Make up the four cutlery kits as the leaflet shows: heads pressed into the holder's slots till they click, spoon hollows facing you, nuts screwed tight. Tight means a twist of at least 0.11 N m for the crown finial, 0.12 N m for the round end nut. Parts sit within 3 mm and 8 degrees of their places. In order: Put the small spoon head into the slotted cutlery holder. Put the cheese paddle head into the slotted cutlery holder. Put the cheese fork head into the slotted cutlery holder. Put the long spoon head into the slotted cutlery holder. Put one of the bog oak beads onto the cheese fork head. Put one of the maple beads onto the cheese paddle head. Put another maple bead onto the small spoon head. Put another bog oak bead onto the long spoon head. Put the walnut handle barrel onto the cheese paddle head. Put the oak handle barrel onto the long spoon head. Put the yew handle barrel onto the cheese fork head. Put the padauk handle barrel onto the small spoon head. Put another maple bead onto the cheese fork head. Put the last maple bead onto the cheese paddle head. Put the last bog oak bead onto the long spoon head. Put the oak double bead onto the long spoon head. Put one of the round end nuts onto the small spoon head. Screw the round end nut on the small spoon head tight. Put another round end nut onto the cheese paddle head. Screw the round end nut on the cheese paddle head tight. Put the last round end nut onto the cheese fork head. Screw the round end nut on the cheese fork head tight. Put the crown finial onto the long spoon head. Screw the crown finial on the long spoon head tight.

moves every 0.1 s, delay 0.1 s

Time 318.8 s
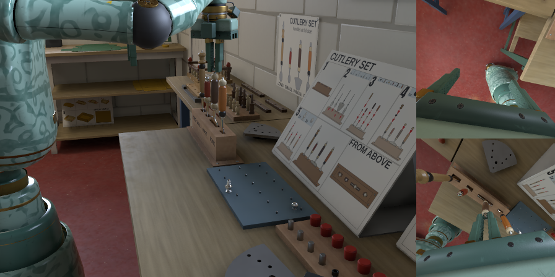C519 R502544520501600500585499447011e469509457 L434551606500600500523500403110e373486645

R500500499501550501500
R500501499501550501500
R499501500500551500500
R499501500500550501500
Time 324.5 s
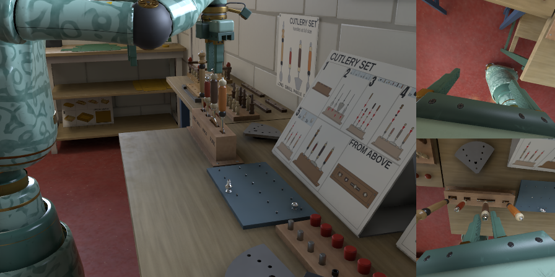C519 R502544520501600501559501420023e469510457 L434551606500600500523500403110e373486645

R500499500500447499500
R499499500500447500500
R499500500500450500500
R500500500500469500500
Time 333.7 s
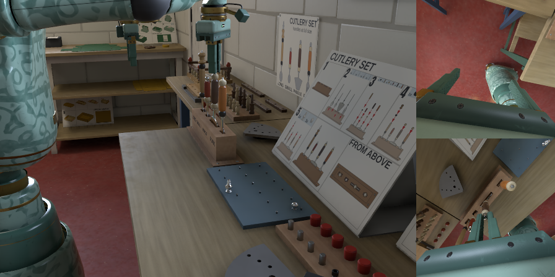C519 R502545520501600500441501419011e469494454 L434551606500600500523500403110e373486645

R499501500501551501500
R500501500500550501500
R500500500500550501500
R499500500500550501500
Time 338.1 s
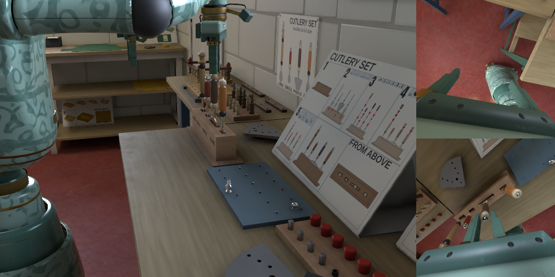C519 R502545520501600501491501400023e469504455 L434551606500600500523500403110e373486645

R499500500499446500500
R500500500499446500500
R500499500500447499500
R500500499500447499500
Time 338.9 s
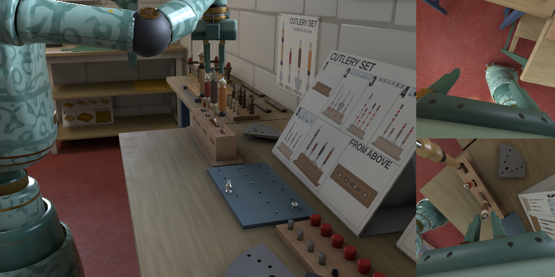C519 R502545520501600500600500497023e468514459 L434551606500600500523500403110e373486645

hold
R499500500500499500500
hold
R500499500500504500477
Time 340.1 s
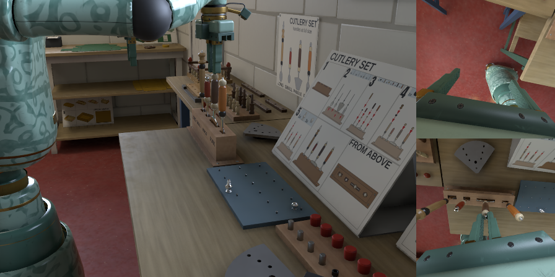C519 R502545520501600500543500410011e469505456 L433551606500600500523500403110e373486645

R499502500501554501500
R500501500500554501500
R500501500500554501500
R499501500500553500500
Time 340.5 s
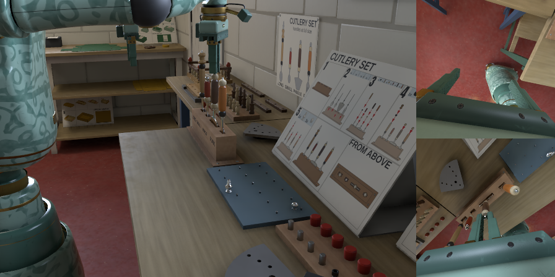C519 R502545520501600500462501408011e469499454 L433551606500600500523500403110e373486645

R499501499500554500500
R499500500501554501500
R499500500501554501500
R500501500500554501500
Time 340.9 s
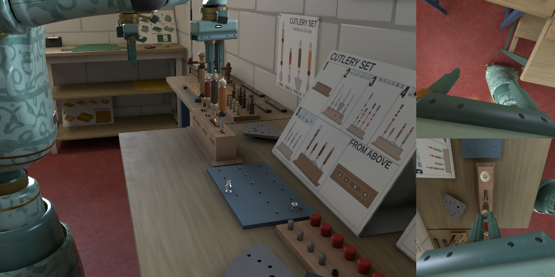C519 R502545520501600501406501466011e469493454 L434551606500600500523500403110e373486645

R499501500500553501500
R499500500500554501500
R499500500500554501500
R499501500500551501500
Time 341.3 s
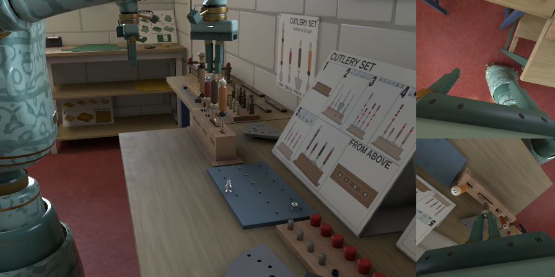C519 R502545520501600501411500546011e468487454 L434551606500600500523500403110e373486645

R499501500500539500500
R500500500500490500500
hold
hold
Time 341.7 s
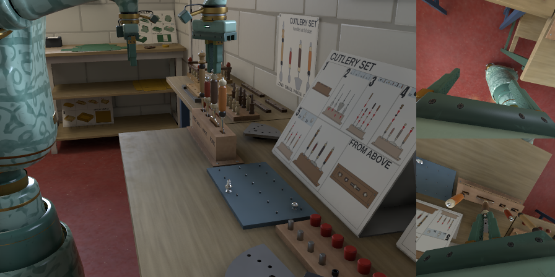C519 R502545520501600501423500564011e467485455 L434551606500600500523500403110e373486645

hold
hold
R499500500500496500512
R499500500500490500500
R500499500500473499500
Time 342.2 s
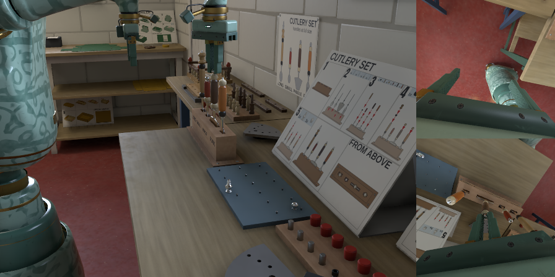C519 R502545520500600501422500562013e467485455 L434551606500600500523500403110e373486645

R500498499500457499500
R499500499500451500500
R500500500500449500500
R500500500500448499500e502511500
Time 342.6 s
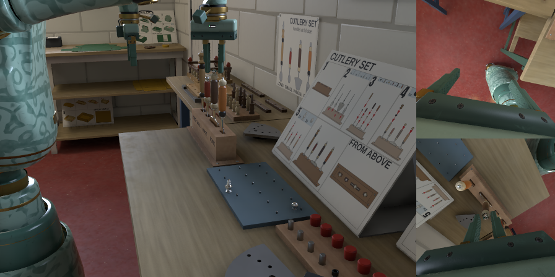C519 R502545520501600501401500511023e468490454 L434551606500600500523500403110e373486645

R499499500500449499500
R499499500500449499500
R500500500500449499500
R500500500499449500500
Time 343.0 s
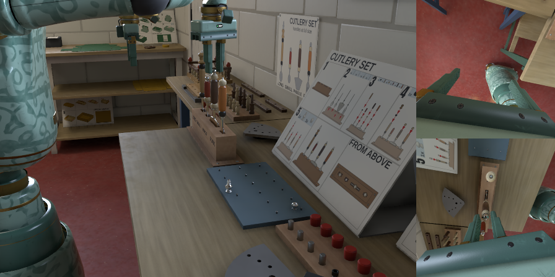C519 R502544520501600501423501436023e469495454 L434551606500600500523500403110e373486645

R499500500499449500500
R499500500500450499500
R500499499500449499500
R500499499500449500500
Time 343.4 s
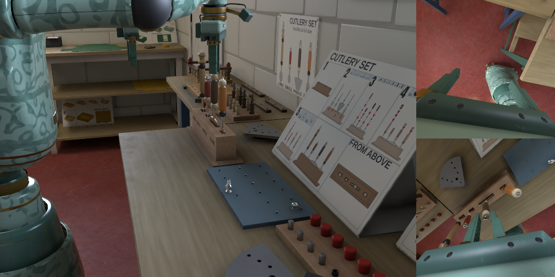C519 R502545520501600501490501400023e469501455 L434551606500600500523500403110e373486645

R500500500500449500500
R499500501500449499500
R499500500500449499500
R499500500499449499500
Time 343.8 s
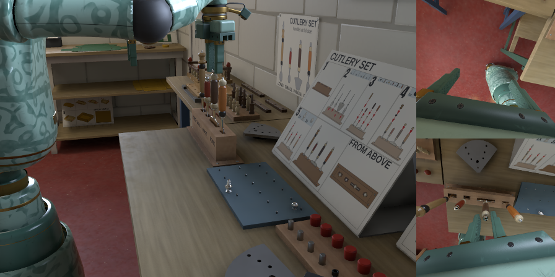C519 R502544520501600501564500423023e469507456 L434551606500600500523500403110e373486645

R500500500499450500500
R500499500500449500500
R499499500500452500500
R499500499500471499500
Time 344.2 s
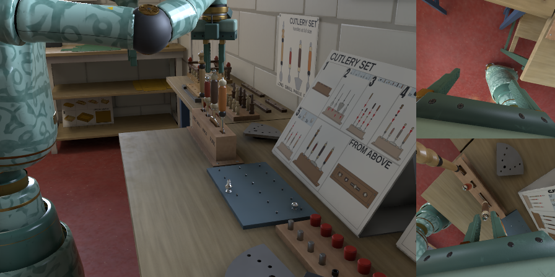C519 R502544520500600501600500491023e468513459 L434551606500600500523500403110e373486645

hold
R500500500500499500500
hold
hold
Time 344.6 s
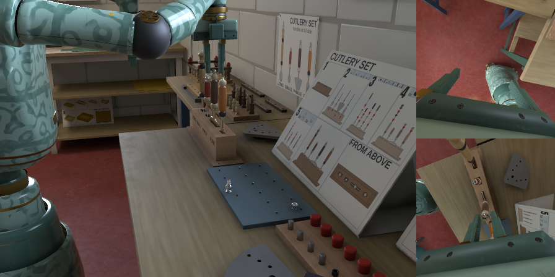C519 R502545520501600501599499517023e468515459 L434551606500600500523500403110e373486645

R499499500500503500477
R499499500500518500500
R499499499500534500500
R499500499500541501500
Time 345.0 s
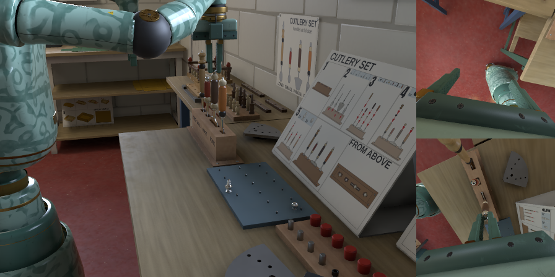C519 R502545520501600501600499505011e468514459 L434551606500600500523500403110e373486645

R500500499500542501500
R500501500500542500500
R499501500501542500500
R499501500501542500500
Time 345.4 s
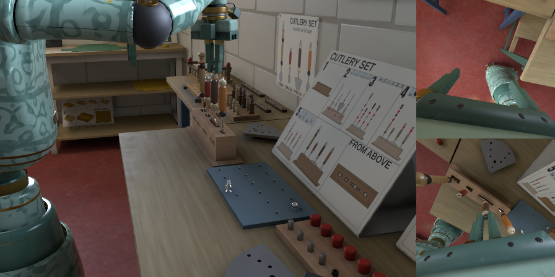C519 R502545520501600500579499439012e469507456 L434551606500600500523500403110e373486645

R499501500500541501500
R499501500500542501500
R500501500500542500500
R500500499500541500500
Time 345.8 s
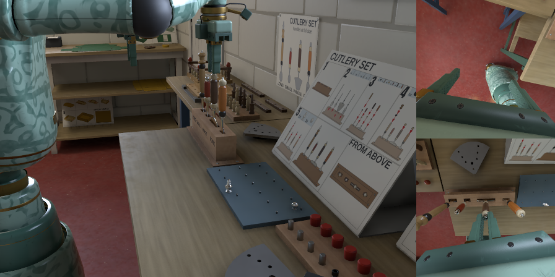C519 R501545520501600500534500406011e469503455 L434551606500600500523500403110e373486645

R500500499500539500500
R500500500500525500500
hold
R499501500
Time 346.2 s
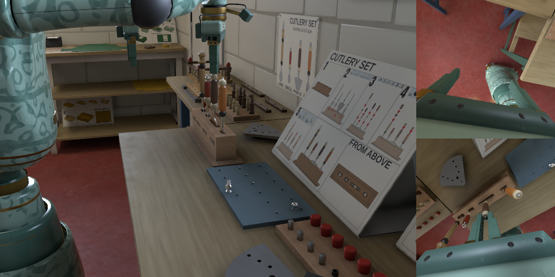C519 R502545520501600500483501401012e469499454 L434551606500600500523500403110e373486645

hold
hold
R499500499
R499501498
hold
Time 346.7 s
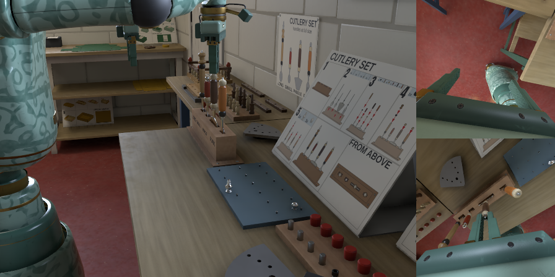C519 R501545520501600501482501402011e469499454 L434551606500600500523500403110e373486645

hold
hold
hold
hold
R500500500500500500500
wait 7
R500500500500500500512
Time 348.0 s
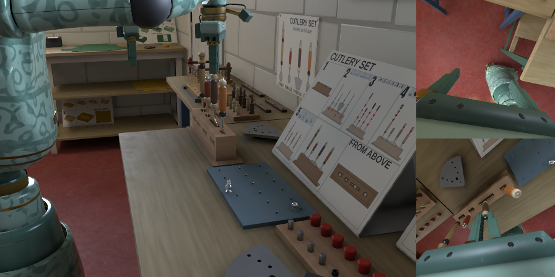C519 R501545519501600501482501402011e469499454 L434551606500600500523500403110e373486645

hold
hold
R499499500
hold
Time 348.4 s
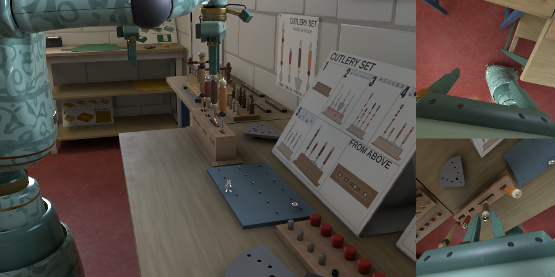C519 R501545520501600501482501402023e469499454 L434551606500600500523500403110e373486645

hold
R500498499
R500495499
R500492498
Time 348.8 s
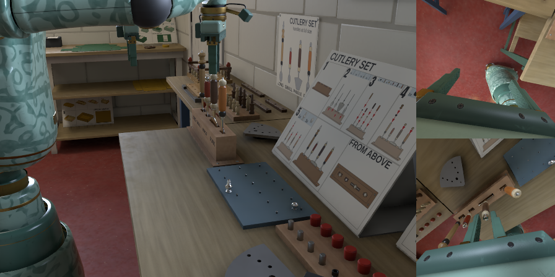C519 R502544519501600501482501402023e469499454 L434551606500600500523500403110e373486645

R500493495
R501495492
R502496490
R503496489
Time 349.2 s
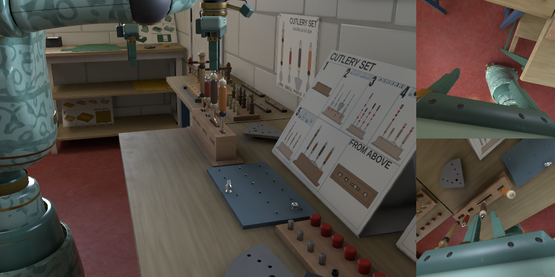C519 R502542517501600501481501402023e469498452 L434551606500600500523500403110e373486645

R503496489499501500500
R503496487
R505496481500501500500
R507496474500501500500
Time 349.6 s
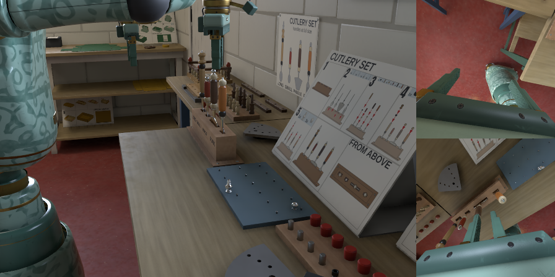C519 R504540511501600500480500402023e469497448 L434551606500600500523500403110e373486645

R510496465500502500500
R513497457500503500500
R514500452500503500500
R514503451500502500500
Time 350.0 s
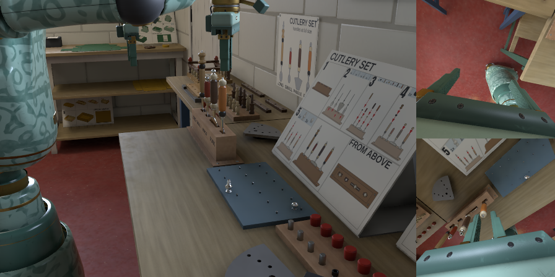C519 R509539495501600501477501403023e468497437 L434551606500600500523500403110e373486645

R514506451499502500500
R514509451499503500500
R515511451500503500500
R515513451500503499500
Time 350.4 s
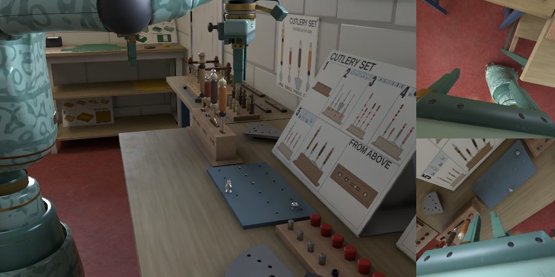C519 R516542473501600500473500404023e464500425 L434551606500600500523500403110e373486645

R514515453
R513517454499502500500
R513520455499503500500
R514521457500503499500
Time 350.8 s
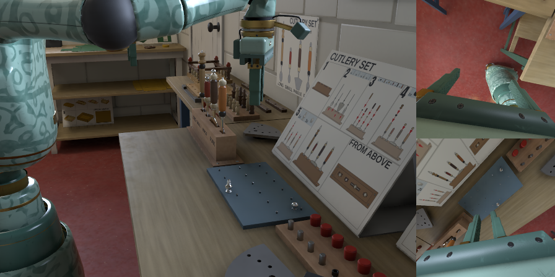C519 R523550452501600500470500405023e461505416 L434551606500600500523500403110e373486645

R512522460500502499500
R510520465499502499500
R508517472
R507512480500501499500
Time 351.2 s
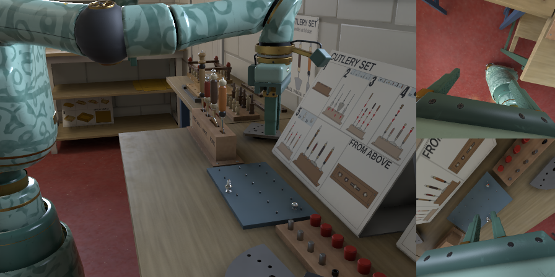C519 R528559435501600500467500406023e459510413 L434551606500600500523500403110e373486645

R505508487
R503505491
R501503495
hold
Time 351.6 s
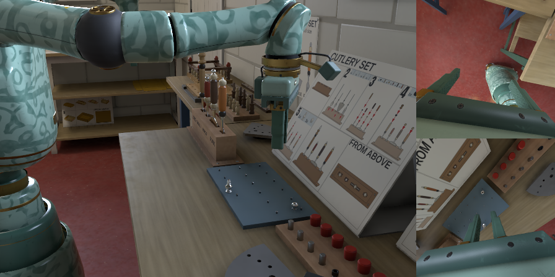C519 R530563430502600500466500406023e459511414 L434551606500600500523500403110e373486645

R500499500500501500500
hold
hold
R499501500 L500501500
